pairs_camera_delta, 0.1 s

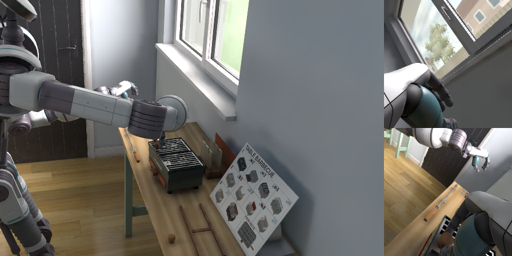R -162 73 1907, -8 90 43, -47 -41 78, 12, tips 19 36 153, 24 79 154, 9 56 87. L -351 -188 2365, 34 38 86, -41 88 -23, 24, tips 22 -36 153, 30 -80 155, 6 -81 155. Base. Camera 1053, 7 -90 -43

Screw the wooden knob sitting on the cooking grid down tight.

R: position x=-1 y=-1 z=-1 grip=+4 thumb thumb_x=+2 thumb_y=-3 thumb_z=-1 index index_x=+0 index_y=+5 index_z=+0 middle middle_x=+0 middle_y=+0 middle_z=+0 | L: position x=+0 y=+0 z=+0 thumb thumb_x=+0 thumb_y=+0 thumb_z=+0 index index_x=+0 index_y=-1 index_z=+0 | base forward=+0 left=+0 turn_left=+0.0
